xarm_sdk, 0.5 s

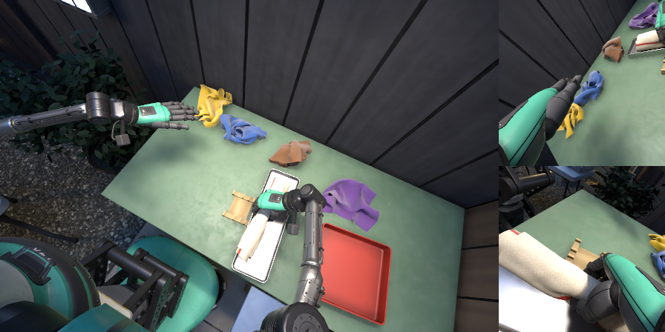R 439 -302 784, -22 -2 -97, -3 100 -1, 17, tips 17 28 124, 21 64 125, 4 57 124, -12 57 122, -28 63 110. L 516 87 918, 13 -11 -99, -81 56 -17, 30, tips 56 -104 74, 27 -143 97, 4 -154 102, -17 -145 97, -40 -123 85. Base. Camera 238 -305 1560, 41 15 -90, 45 -89 5
right.set_servo_cartesian([439.0, -301.9, 783.6, -179.3, -12.8, -178.5])
right.set_gripper_position(153)
right.move_thumb(17.0, 28.4, 123.6)
right.move_index(20.8, 64.4, 125.1)
right.move_middle(3.9, 57.0, 123.6)
right.move_ring(-12.2, 57.1, 122.0)
right.move_little(-27.8, 63.2, 109.6)
left.set_servo_cartesian([515.8, 86.9, 917.8, -170.2, -0.9, -125.1])
left.set_gripper_position(263)
left.move_thumb(56.0, -103.9, 74.3)
left.move_index(26.9, -143.3, 96.7)
left.move_middle(4.4, -153.8, 101.8)
left.move_ring(-17.4, -145.4, 96.9)
left.move_little(-39.8, -123.0, 84.8)
base.move(0.0, 0.0, 0.0)

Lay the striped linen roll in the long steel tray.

right.set_servo_cartesian([432.5, -303.6, 782.1, -179.4, -12.8, -175.8])
right.set_gripper_position(21)
right.move_thumb(16.8, 44.1, 119.3)
right.move_index(20.6, 54.1, 122.5)
right.move_middle(3.9, 56.6, 123.5)
right.move_ring(-12.2, 57.3, 122.1)
right.move_little(-27.4, 61.0, 109.3)
left.set_servo_cartesian([515.6, 87.0, 917.8, -170.2, -0.9, -125.1])
left.set_gripper_position(261)
left.move_thumb(55.9, -104.1, 74.5)
left.move_index(26.9, -143.2, 96.9)
left.move_middle(4.4, -153.7, 101.9)
left.move_ring(-17.4, -145.3, 97.0)
left.move_little(-40.0, -122.3, 85.6)
base.move(0.1, -0.1, 0.0)
